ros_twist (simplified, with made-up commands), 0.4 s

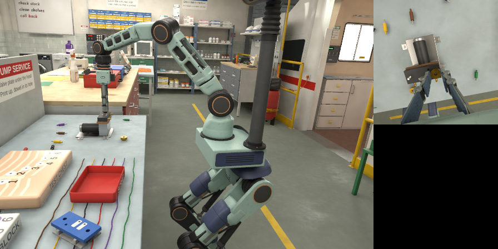R 521 -297 129, 1 -2 -100, -1 -100 2, 29. Base. Camera 397 1008 455, -21 -93 -31, -98 21 5

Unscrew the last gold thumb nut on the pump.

twist: {linear: {x: 0.000, y: -0.002, z: -0.001}, angular: {x: 0.00, y: 0.02, z: 1.32}}
gripper: {position: 0.015}
cmd_vel: {linear: {x: 0.000, y: 0.000}, angular: {z: 0.000}}
